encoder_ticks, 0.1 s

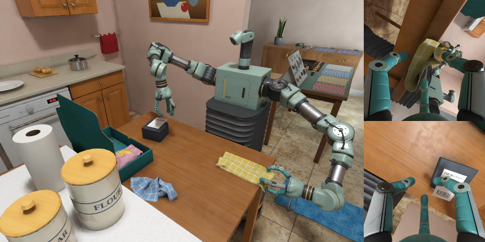R joints 133 50 -126 112 -85 86 -65, 438 -241 168, 0 18 -98, 0 -98 -18, 45, tips 0 -31 147, 26 15 147, -26 15 147. L joints 67 64 -106 65 -32 104 -100, 432 331 4, -1 -99 -12, 86 -7 50, 80, tips 0 48 147, 41 -24 147, -42 -24 147. Torso joints 253. Base. Camera 1215 463 710, -69 -53 -50, -61 80 -1
3556,2617,619,3317,1086,3026,1305,45,0,-31,147,26,15,147,-26,15,147,2813,2780,846,2786,1682,3237,911,80,0,48,147,41,-24,147,-42,-24,147,253,0,0,2048

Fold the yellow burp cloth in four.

3556,2617,619,3317,1086,3025,1306,45,0,-31,147,27,15,147,-26,15,147,2812,2781,848,2796,1689,3224,917,80,0,49,147,41,-24,147,-42,-24,147,253,0,0,2048
